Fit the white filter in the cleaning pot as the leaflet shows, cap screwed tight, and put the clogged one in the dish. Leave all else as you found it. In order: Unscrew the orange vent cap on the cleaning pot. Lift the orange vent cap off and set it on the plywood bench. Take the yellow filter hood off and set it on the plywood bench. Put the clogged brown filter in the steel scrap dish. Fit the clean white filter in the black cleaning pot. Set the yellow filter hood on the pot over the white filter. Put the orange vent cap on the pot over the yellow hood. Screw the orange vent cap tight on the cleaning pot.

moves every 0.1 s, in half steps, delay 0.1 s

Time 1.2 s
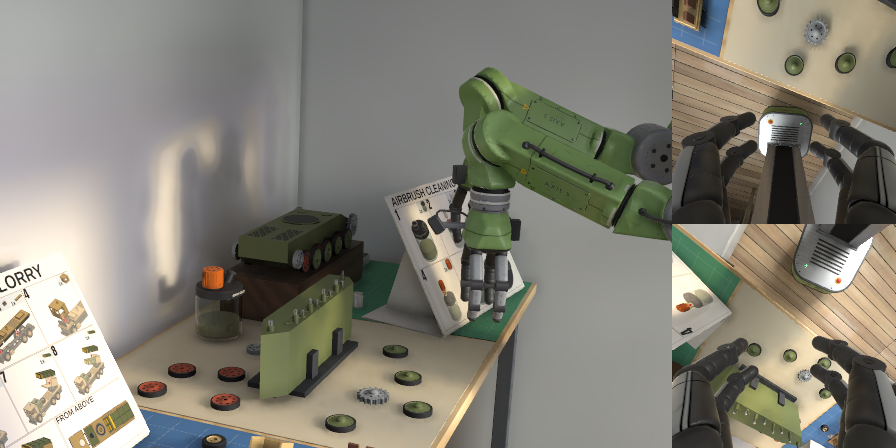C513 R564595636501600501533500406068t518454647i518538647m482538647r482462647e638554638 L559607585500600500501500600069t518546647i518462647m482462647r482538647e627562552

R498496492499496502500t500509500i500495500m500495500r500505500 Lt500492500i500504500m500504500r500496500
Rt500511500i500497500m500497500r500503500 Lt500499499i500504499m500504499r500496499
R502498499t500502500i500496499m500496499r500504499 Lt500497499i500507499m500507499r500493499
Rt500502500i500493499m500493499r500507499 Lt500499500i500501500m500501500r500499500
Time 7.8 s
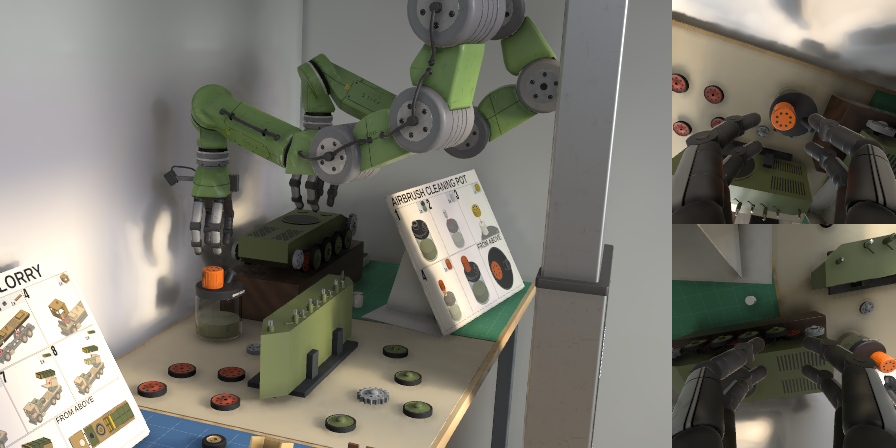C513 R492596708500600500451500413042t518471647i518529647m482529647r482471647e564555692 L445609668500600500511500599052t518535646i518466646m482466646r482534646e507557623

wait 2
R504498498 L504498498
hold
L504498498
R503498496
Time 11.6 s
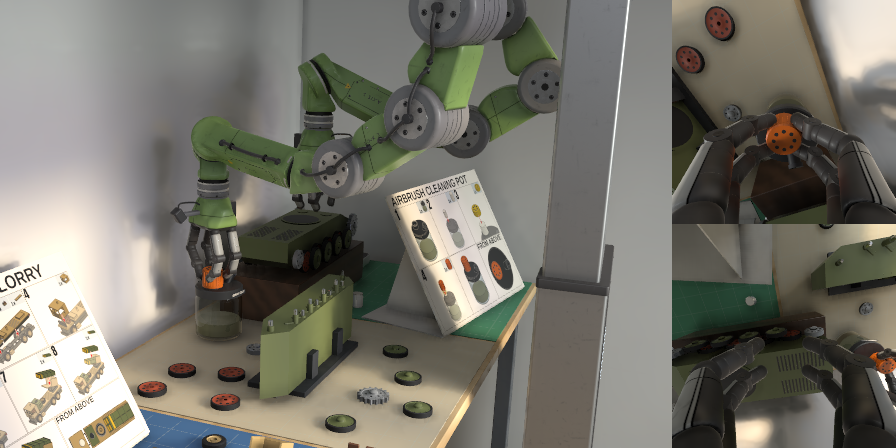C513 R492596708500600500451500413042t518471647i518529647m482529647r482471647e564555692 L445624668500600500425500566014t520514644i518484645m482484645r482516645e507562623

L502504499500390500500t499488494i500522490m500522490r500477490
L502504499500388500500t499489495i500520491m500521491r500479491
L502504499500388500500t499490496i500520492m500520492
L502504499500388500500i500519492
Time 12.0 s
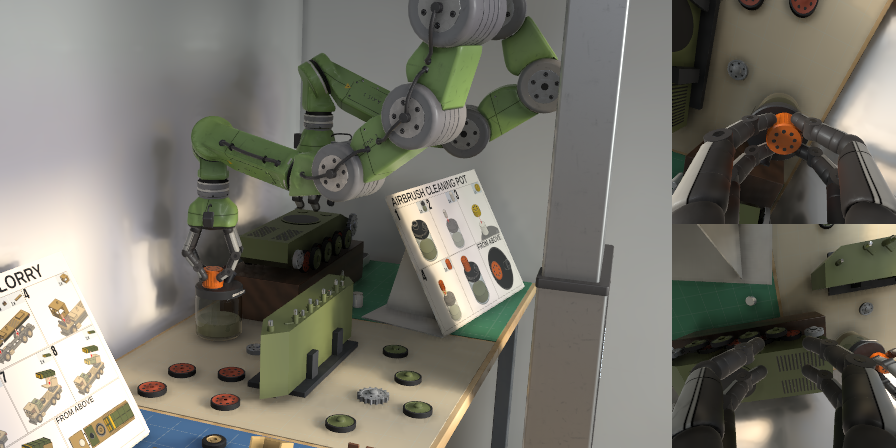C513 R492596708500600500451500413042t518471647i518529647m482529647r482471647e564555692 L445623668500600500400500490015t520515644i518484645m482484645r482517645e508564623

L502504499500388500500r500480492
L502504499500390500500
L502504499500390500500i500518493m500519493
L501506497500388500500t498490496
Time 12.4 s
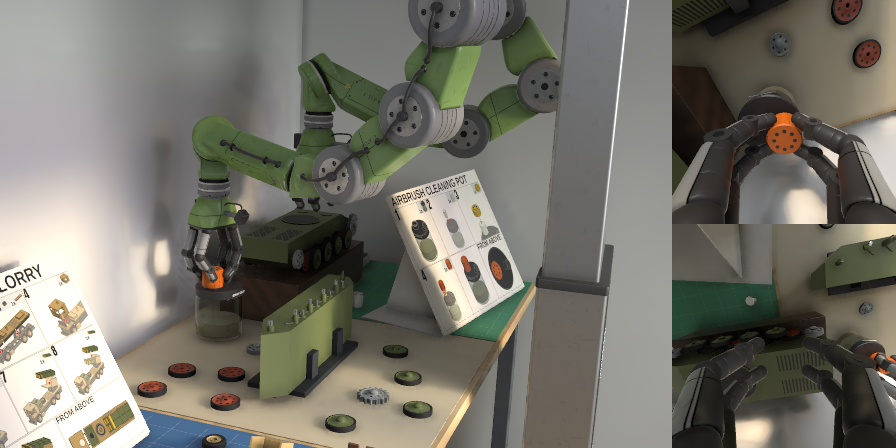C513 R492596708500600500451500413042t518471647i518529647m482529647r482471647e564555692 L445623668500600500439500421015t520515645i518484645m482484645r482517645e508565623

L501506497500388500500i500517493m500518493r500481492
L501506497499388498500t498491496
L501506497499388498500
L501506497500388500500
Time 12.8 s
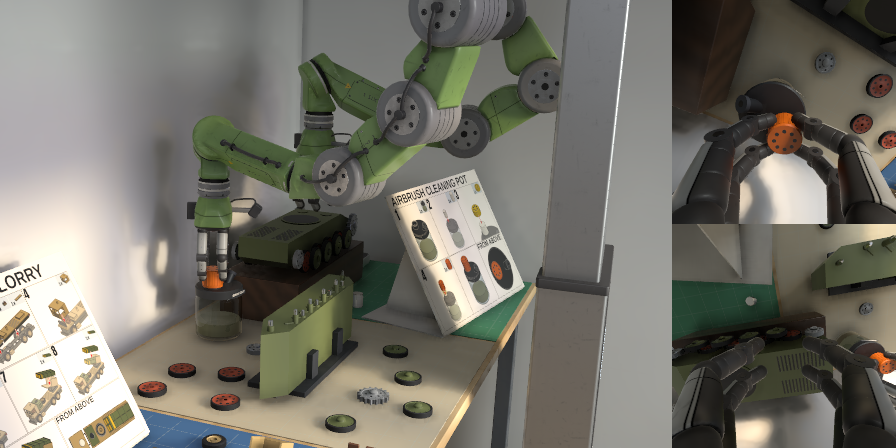C513 R493596708500600500451500413042t518471647i518529647m482529647r482471647e565555692 L445623668500600500517500401015t520515645i518484645m482483645r482517645e507566623

L503504496500388500500t499493497i500513496m500514495r500486495
L503504496500388500500t500497499i500504499m500505499r500495499
L503502496500396500500t500501500i500499500m500499500r500501500
L504502498500434500500t500501500i500499500
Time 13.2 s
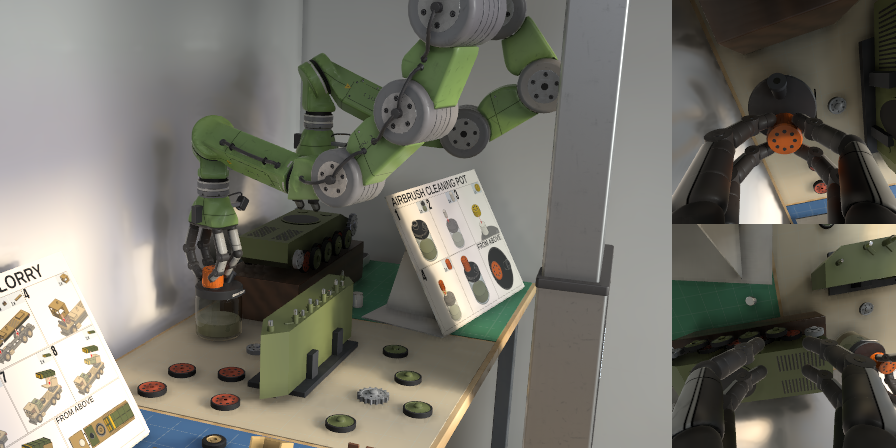C513 R492596708500600500451500413042t518471647i518529647m482529647r482471647e565555692 L445623668500600500584500446016t520516645i518484645m482483645r482518645e507566623

Lt500502500i500499500m500499500r500501500
Lt500502500i500498500m500498500r500502500
Lt499507500i500493500m500494500r500506500
Lt499509501i500491501m500492501r500507501
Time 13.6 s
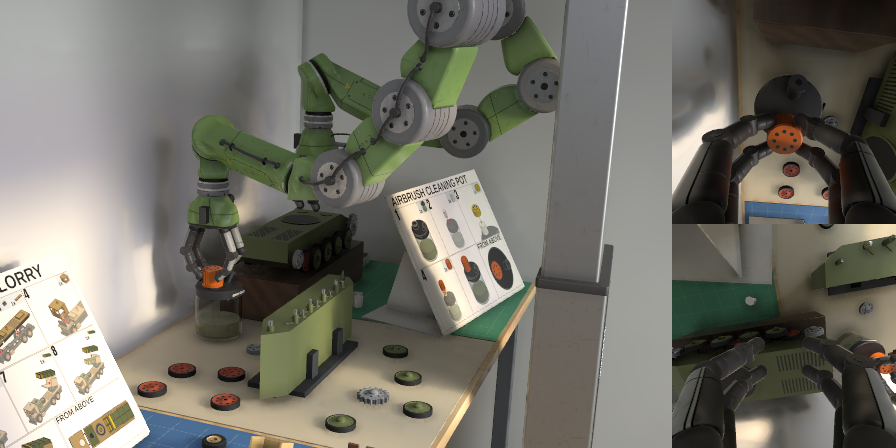C513 R492596708500600500451500413042t518471647i518529647m482529647r482471647e565555692 L445623668500600500596500472020t520518645i518482645m482481646r482520646e507566623

Li500491502m500493501r500506501
L501498497500508500500t499503501i500496501m500497501r500503501
L501496497500548500500m500499500
L504494498500594500500
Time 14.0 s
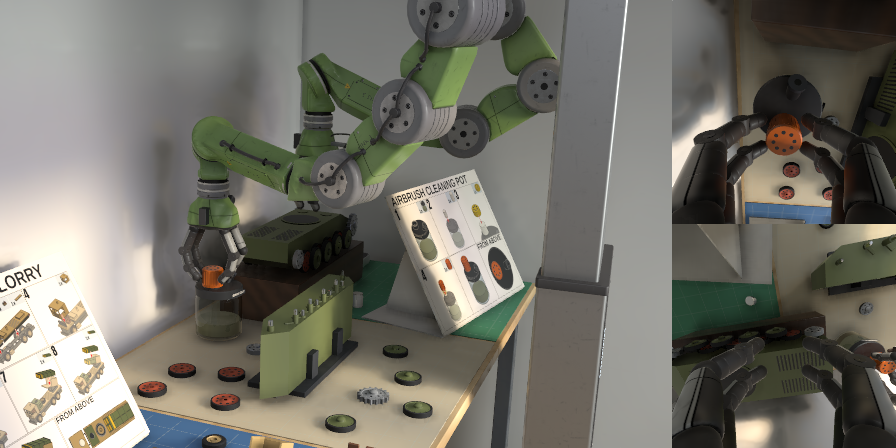C513 R492596708500600500451500413042t518471647i518529647m482529647r482471647e565555692 L445624668500600500595500470038t519526646i518473647m482473647r482527646e508566623

L504494498500616500500
L502496499500620500500
L501498497500620500500
L502500499500618500500
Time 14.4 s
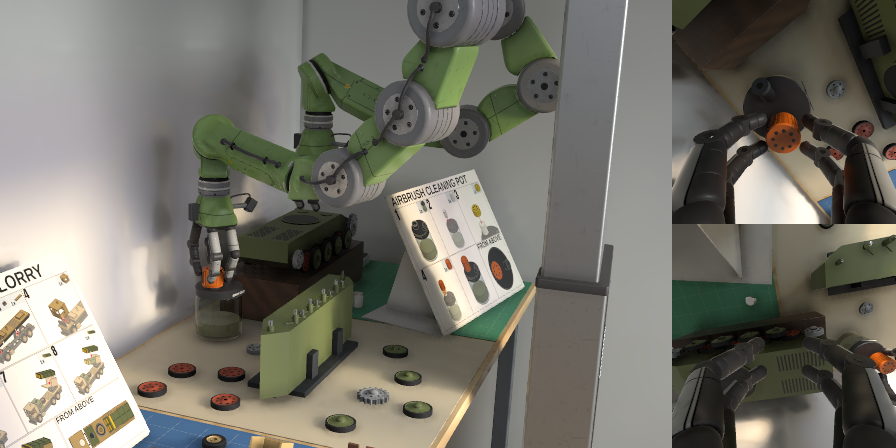C513 R492596708500600500451500413042t518471647i518529647m482529647r482471647e565555692 L445623668500600500546500411038t518527646i518473646m482473646r482527647e508566623

L502500499500620500500
L502498499500620500500
L501498497500620500500
L502498499500620500500
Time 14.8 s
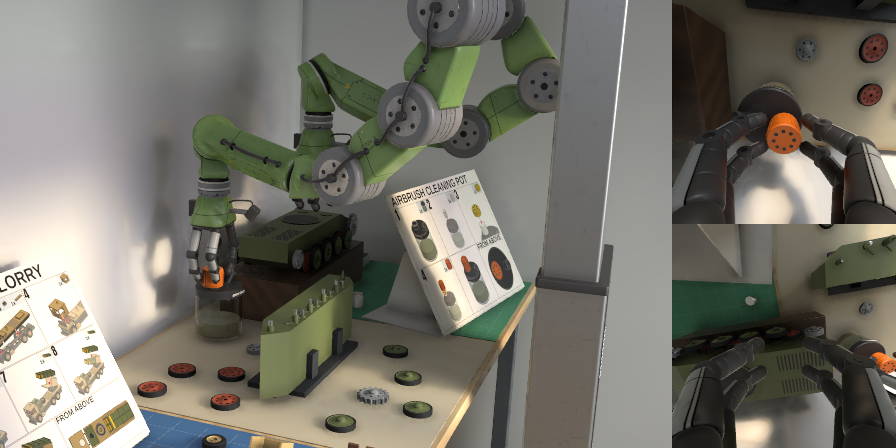C513 R492596708500600500451500413042t518471647i518529647m482529647r482471647e565555692 L445623668500600500460500409038t518527646i518473646m482473646r482527647e508565622

L502500499500620500500
L502500499500620500500
L502498499500620500500
L502498499500620500500
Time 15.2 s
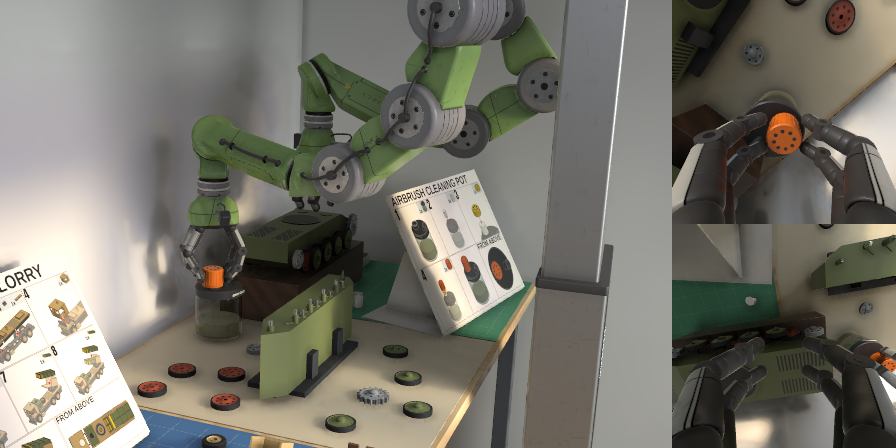C513 R492596708500600500451500413042t518471647i518529647m482529647r482471647e565555692 L445623668500600500403500475038t518527646i518473646m482473646r482527647e508564622

L502498499500618500500
L501498497500620500500
L503500496500620500500
L502500499501620502500
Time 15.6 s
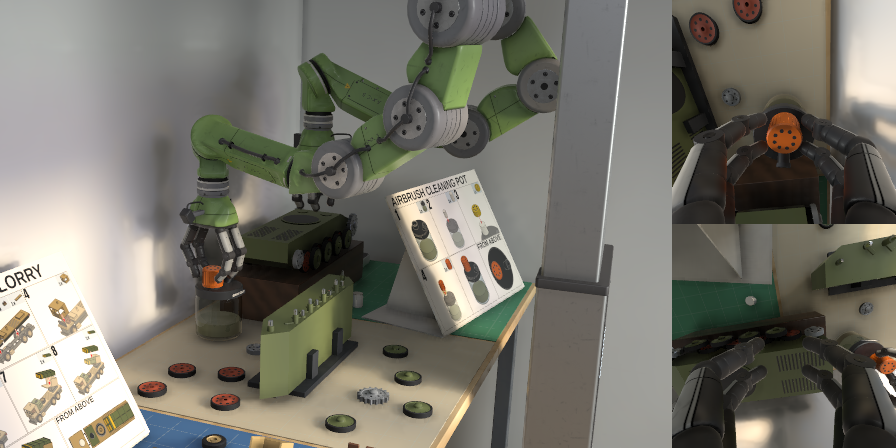C513 R492596708500600500451500413042t518471647i518529647m482529647r482471647e565555692 L445623668500600500420500560038t518527646i518473646m482473646r482527647e508562623

L502498499501620502500
L502498499500620500500t500498500i500502500m500502500r500497500
L502498499500618500500t500493500i500505500m500505500r500495500
L502498499500612500500t500496500r500495500
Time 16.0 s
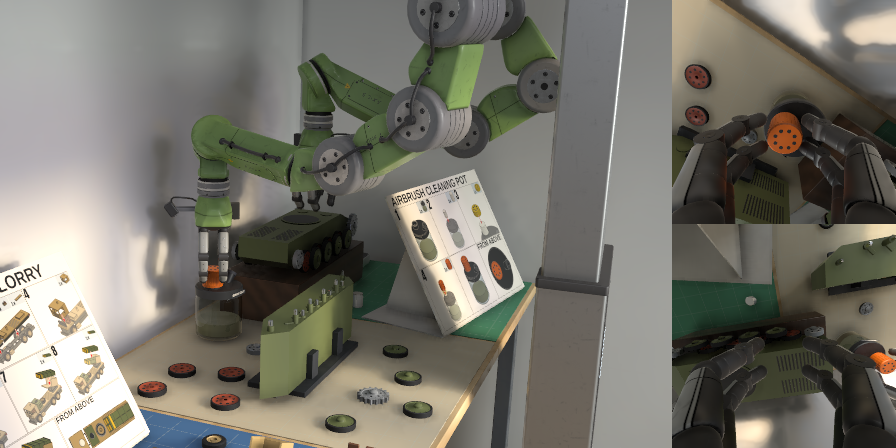C513 R492596708500600500451500413042t518471647i518529647m482529647r482471647e565555692 L445623668500600500497500600037t518526646i518473646m482473646r482527647e508561622

L502500499500570500500t500496500i500505500m500505500r500495500
L502500499500526500500t500496500i500505500m500505500r500495500
L501500497i500504500m500504500r500496500
L503502496500490500500t500498499i500504498m500504498r500495498
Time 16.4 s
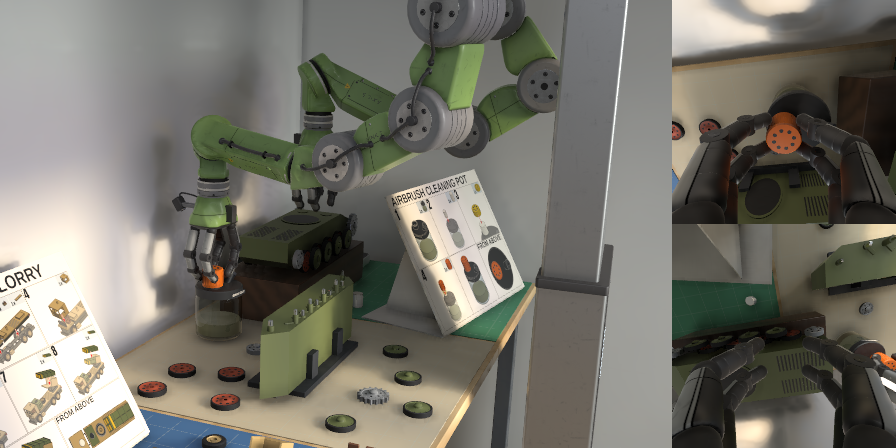C513 R492596708500600500451500413042t518471647i518529647m482529647r482471647e565555692 L445623668500600500549500587025t518520646i518479646m482480646r482520647e508559623

L503504496500448500500t500492497i500513495m500513495r500487495
L502504499500406500500t500487495i500518493m500518493r500481492
L502502499501384502500t500486495i500519493m500518493r500480492
L502502499501380502500t500485493i500522491m500520491r500478490
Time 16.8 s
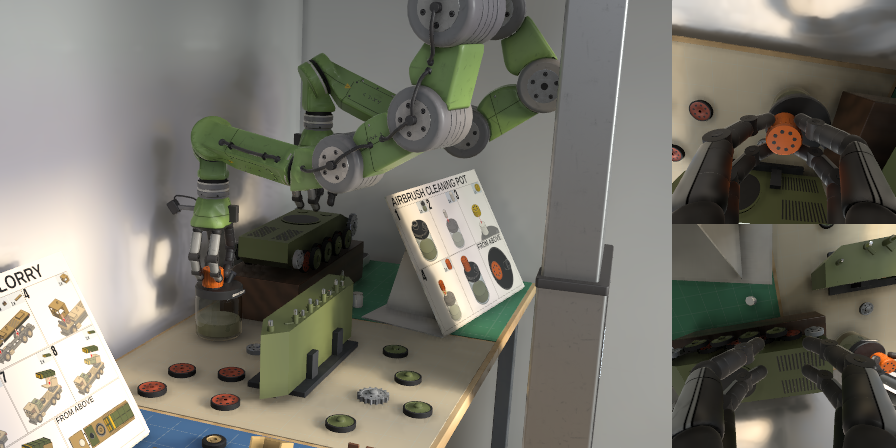C513 R492596708500600500451500413042t518471647i518529647m482529647r482471647e565555692 L445624668500600500514500599019t519518646i518483645m482484645r482517645e508560623

L501502497500380500500t500484493i500523490m500522490r500477489
L501502497500380500500m500521491r500478490
L501500497500380500500t499486493i500522490
L501500497500378500500t499486494i500522491m500520492
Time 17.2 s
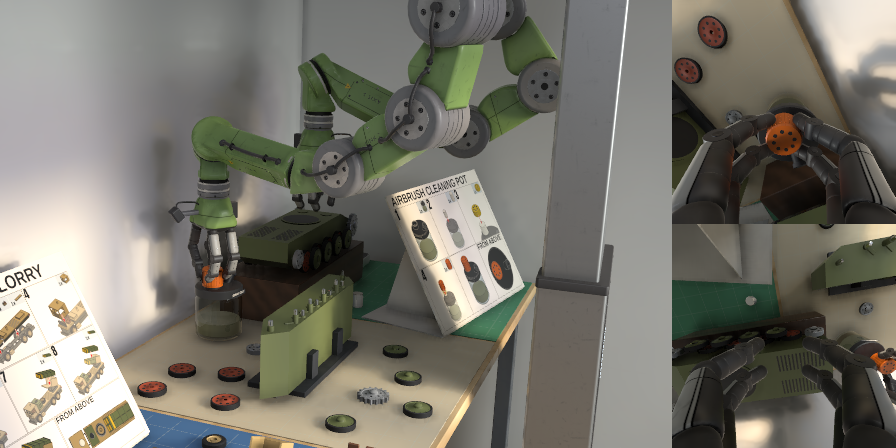C513 R492596708500600500451500413042t518471647i518529647m482529647r482471647e565555692 L445624668500600500432500573018t519517645i518483645m482484645r482516645e508562622

L501500497500378500500
L503500496500380500500
L503500496500380500500
L504502498500380500500
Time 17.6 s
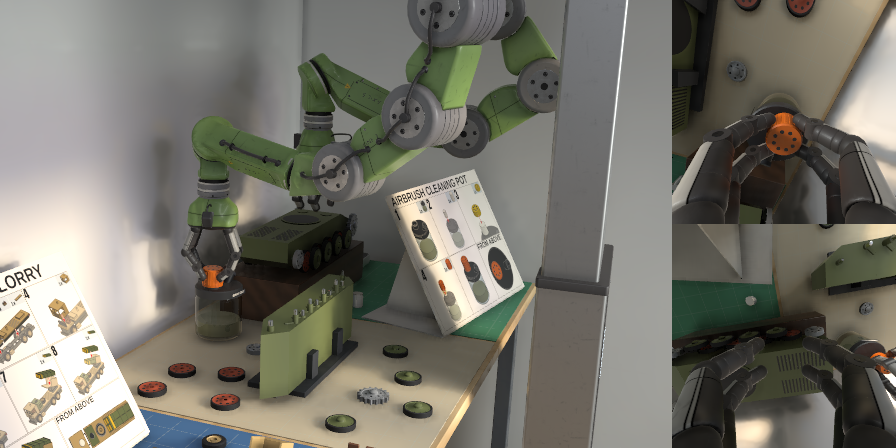C513 R492596708500600500451500413042t518471647i518529647m482529647r482471647e565555692 L445624668500600500400500492018t519517645i518483645m482484645r482516645e508564622

L504502498500380500500
L504500498500380500500
L504500498500380500500
L503502501500380500500
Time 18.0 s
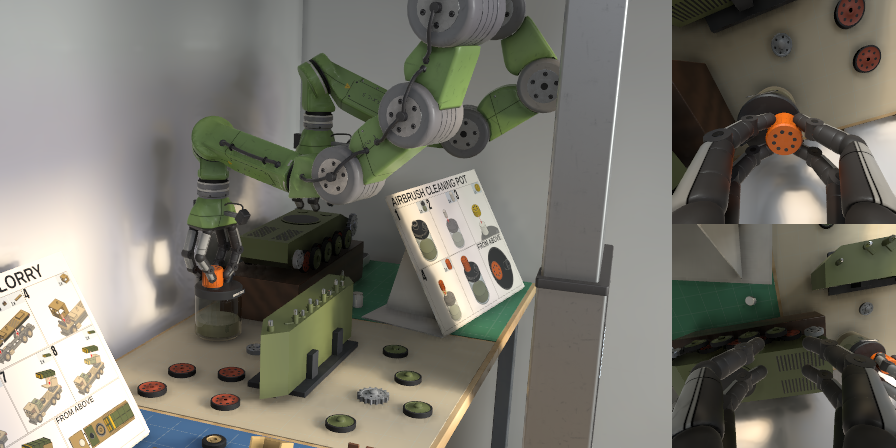C513 R492596708500600500451500413042t518471647i518529647m482529647r482471647e565555692 L445623668500600500444500417018t519517645i518483645m482484645r482516645e508565622

L503502501500380500500
L504500500500380500500
L503500501500382500500
L503500501501380502500t499489496i500516494m500515494r500484494
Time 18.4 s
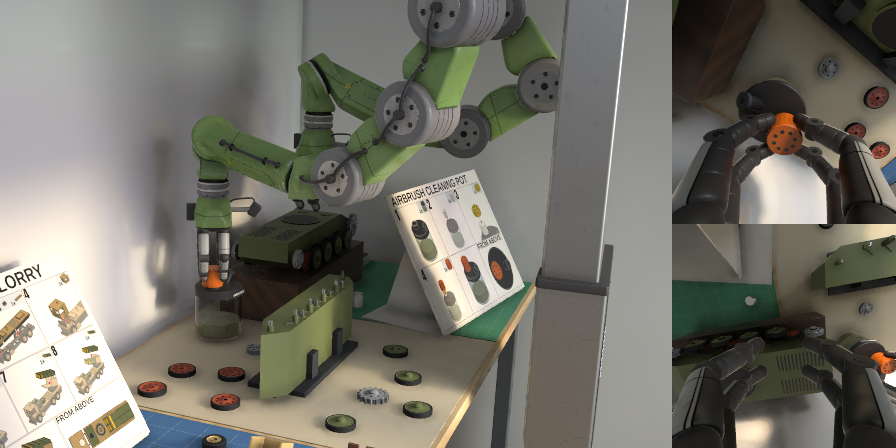C513 R492596708500600500451500413042t518471647i518529647m482529647r482471647e565555692 L445623667500600500530500405018t519517645i518483645m482484645r482516645e508566623

L503500501501380502500t500496498i500506498m500505498r500494498
L503498501502388499500t500501500i500499500m500499500r500501500
L503498501502430499500t500501500i500499500m500499500
L503500501500474500500t500501500i500499500m500499500r500501500
